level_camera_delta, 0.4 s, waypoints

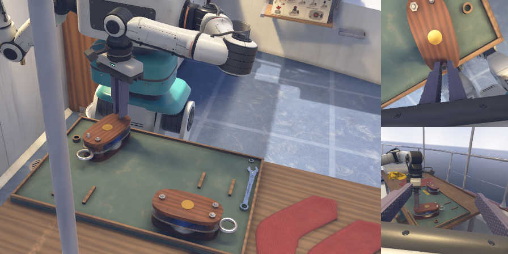R -459 438 1185, 61 7 -79, -79 7 -61, 128. L -141 673 1013, 1 100 0, -78 0 63, 12. Base. Camera 770, 5 58 82, 100 -8 0

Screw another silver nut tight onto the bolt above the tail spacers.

L500504500499451500494
